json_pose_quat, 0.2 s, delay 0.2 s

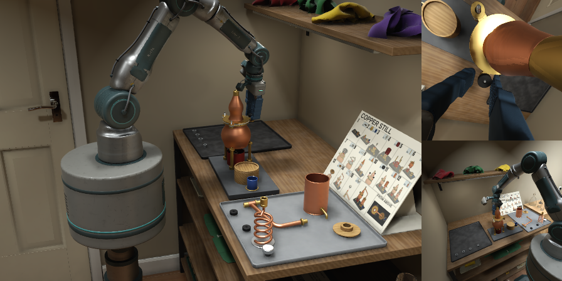R 562 186 229, -2 19 -98, -13 97 19, 34. Base. Camera -52 -1567 825, 23 90 -36, 97 -26 -2
{"arm": {"position": [0.562, 0.186, 0.229], "rotation": [0.005, 0.068, -0.993, -0.096], "gripper": 0.034}, "base": [0.000, 0.000, 0.000]}

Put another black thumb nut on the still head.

{"arm": {"position": [0.561, 0.189, 0.244], "rotation": [0.005, 0.069, -0.993, -0.096]}}
